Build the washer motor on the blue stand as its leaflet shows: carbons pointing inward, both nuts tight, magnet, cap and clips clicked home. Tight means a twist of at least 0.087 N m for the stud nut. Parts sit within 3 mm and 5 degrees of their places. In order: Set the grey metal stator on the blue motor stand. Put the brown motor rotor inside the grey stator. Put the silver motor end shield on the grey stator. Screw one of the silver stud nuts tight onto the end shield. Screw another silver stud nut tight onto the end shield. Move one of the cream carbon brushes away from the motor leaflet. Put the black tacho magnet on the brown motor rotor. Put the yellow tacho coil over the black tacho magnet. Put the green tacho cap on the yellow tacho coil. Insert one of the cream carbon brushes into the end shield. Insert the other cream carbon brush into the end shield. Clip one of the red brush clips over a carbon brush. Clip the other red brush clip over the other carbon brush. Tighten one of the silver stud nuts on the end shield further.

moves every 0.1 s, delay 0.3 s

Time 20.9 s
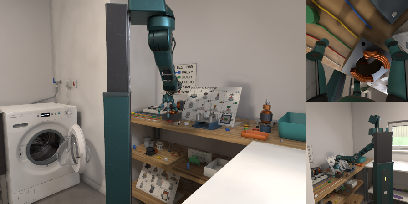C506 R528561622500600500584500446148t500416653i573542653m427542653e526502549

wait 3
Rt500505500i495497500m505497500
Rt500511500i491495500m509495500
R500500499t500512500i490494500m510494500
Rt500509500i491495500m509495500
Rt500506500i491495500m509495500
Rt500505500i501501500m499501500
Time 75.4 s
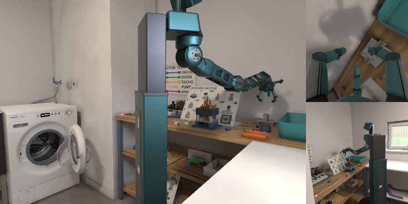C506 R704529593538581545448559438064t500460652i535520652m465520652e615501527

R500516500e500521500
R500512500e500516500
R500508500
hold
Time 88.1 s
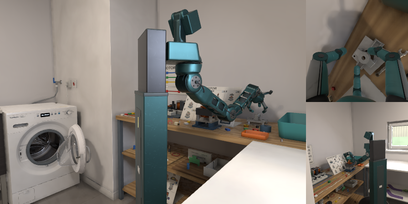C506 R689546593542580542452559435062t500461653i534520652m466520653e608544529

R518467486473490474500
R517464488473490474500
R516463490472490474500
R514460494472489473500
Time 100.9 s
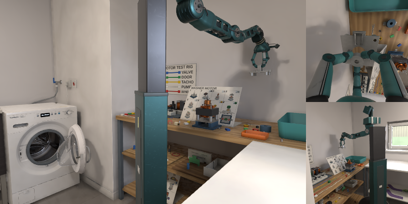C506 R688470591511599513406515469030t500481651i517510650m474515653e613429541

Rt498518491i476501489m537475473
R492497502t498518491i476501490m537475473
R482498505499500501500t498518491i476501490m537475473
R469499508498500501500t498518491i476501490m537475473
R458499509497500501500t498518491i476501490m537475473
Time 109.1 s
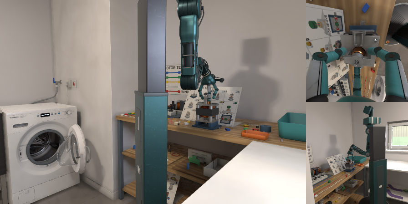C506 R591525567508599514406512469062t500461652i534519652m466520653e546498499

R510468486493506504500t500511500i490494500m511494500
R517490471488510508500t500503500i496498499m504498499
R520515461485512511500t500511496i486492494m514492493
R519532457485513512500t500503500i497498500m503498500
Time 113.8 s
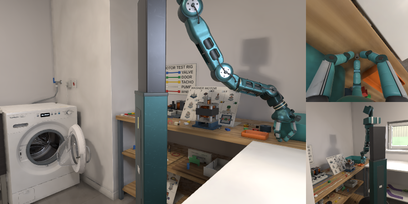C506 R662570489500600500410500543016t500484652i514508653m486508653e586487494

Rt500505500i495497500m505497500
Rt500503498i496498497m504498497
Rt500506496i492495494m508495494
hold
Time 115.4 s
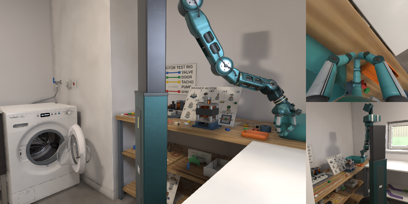C506 R662563489500600500410500543006t500488652i509505652m490506652e586480494

R499478499500502500500
R493467500500508501500
R486461502501516502500
R479456502501523501500
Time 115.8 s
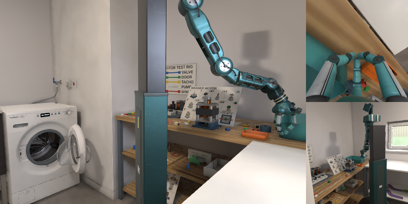C506 R663560488500600500410500544006t500488652i509505652m490506652e585480494

R474454503502528501500
R472457504502528500500
R473462503502526499500
R477472503502521499500
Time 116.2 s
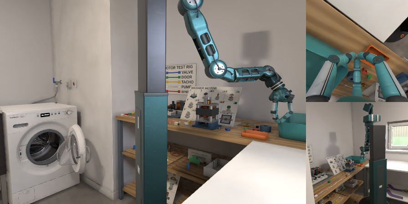C506 R656543489500600501423499564006t500488652i509505652m490506652e578483495

R484481502502515500500
R492490501501508501500
hold
hold
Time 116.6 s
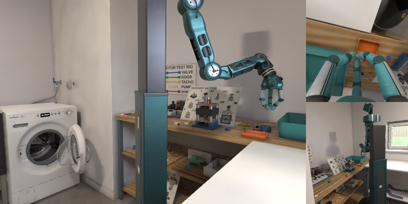C506 R646529490503600504449498586006t500488652i509505652m490506652e572486496

R500500500
hold
B498500495
B494500487
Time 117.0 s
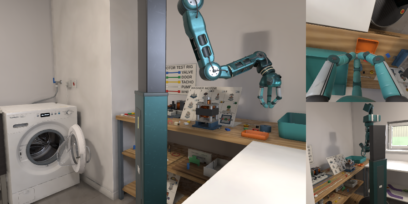C506 R645528491502600505453497588006t500488652i509505652m490506652e571486496

B489500477
R499499499 B485500467
R498499498500501499500 B481501458
B477501449
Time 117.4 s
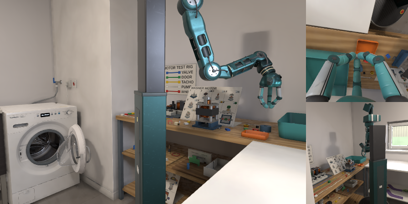C506 R643528488502600504454497589006t500488652i509505652m490506652e571486495

B474502442
B471502435
B467502428
B465503424
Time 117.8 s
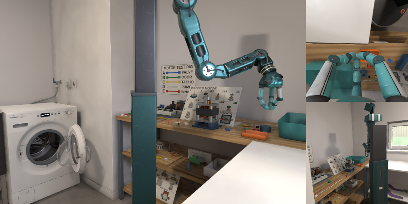C506 R634528471503600504466497594006t500488652i509505652m490506652e564486488

R499499500 B463503419
B462503417
B460503415
B460504413
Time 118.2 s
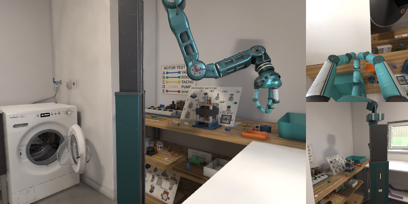C506 R615528447504600503487497599006t500488652i509505652m490506652e550486478

B460504413
R499499500 B460504415
B461504418
R500500501 B462503422
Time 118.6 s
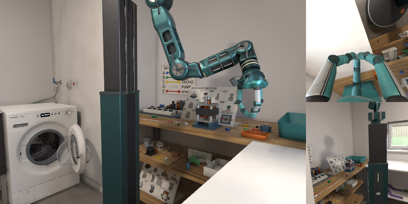C506 R586528423505600502511497599006t500488652i509505652m490506652e531486470

B464503426
B467503431
B470503436
B473502444
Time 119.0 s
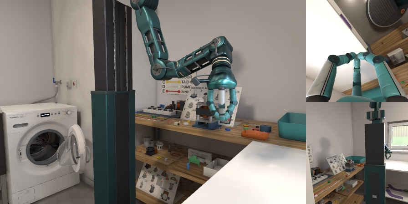C506 R554528409505600501534497594006t500488652i509505652m490506652e511486467

B477502452
B481502459
R502500500 B484501467
B488501476
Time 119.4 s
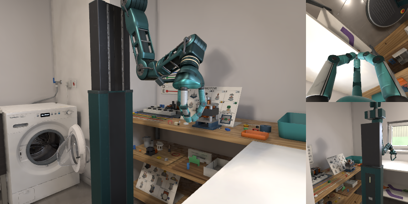C506 R527528403505600500551497586006t500488652i509505652m490506652e495486468

B493501485
R502501500
R502501500 B500501502
B500501510
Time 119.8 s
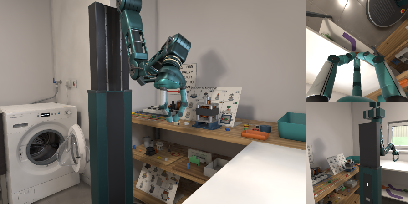C506 R514527402505600500558497582006t500488652i509505652m490506652e486486469

B500501519
B500501527
R500499501500499500500 B500501535
B500501542
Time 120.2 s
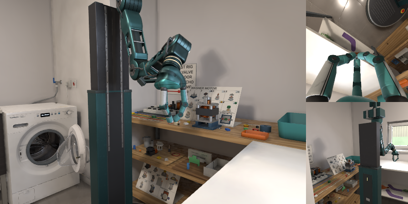C506 R516528403505600500557497582006t500488652i509505652m490506652e486486470

R501500500 B500501550
B500501555
B500501562
R500500501 B500501568
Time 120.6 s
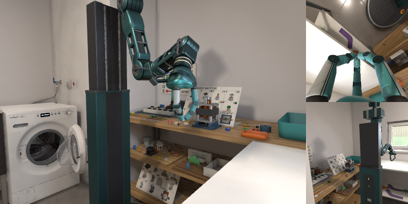C506 R526528410505600500547497588006t500488652i509505652m490506652e489486473

B500501573
B499501576
B499501580
B499501584
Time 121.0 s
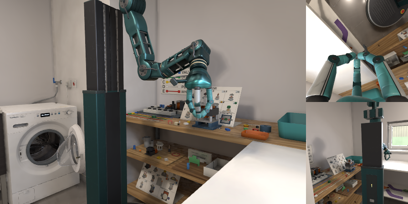C506 R544528424505600501530497595006t500488652i509505652m490506652e495486479

B500501586
B499501587
R501500501 B499501587
B499501588
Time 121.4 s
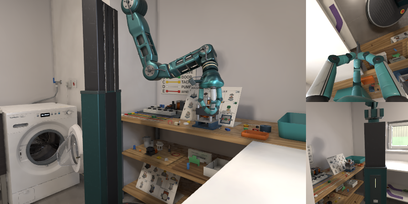C506 R560528447504600502507497600006t500488652i509505652m490506652e501486489

B499501588
B499501587
B499501584
B499501581
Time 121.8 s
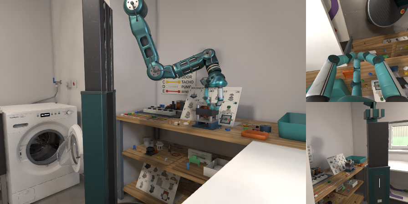C506 R573528475504600503482497598006t500488652i509505652m490506652e504486500

B499502577
B499502574
R500500499 B499502568
B498502562
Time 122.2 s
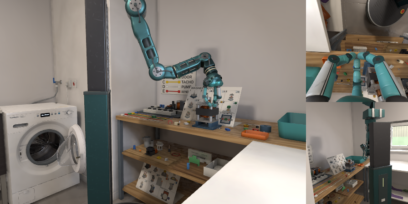C506 R577528503503600504459497591006t500488652i509505652m490506652e505486512

B499502556
B499502550
B499502543
R500500499 B498502535
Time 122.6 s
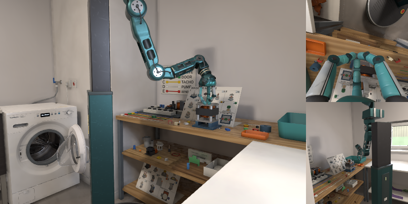C506 R576528526502600505442497582006t500488652i509505652m490506652e503486521

B498502529
B498502521
B498502514
R500500499
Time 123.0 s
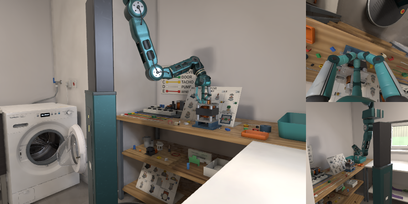C506 R573528540501600505433497574006t500488652i509505652m490506652e501486527

hold
hold
R501499500 B500500500
R507496503500502500500
